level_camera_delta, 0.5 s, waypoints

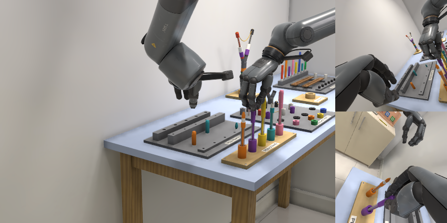R 241 349 1258, -9 99 4, -84 -6 -54, 1, tips 17 38 122, 24 55 124, 6 55 123, -13 42 57. L 56 283 1092, 9 86 50, 8 50 -86, 14, tips 17 -32 124, 25 -62 124, 6 -62 125, -14 -63 121. Camera 491, 0 28 96, 100 1 0

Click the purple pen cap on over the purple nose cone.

R501505500500500498499t503522490i499488496m500489495r500500500 L499501502500500500499t500500499i500500501m500500500r500500500
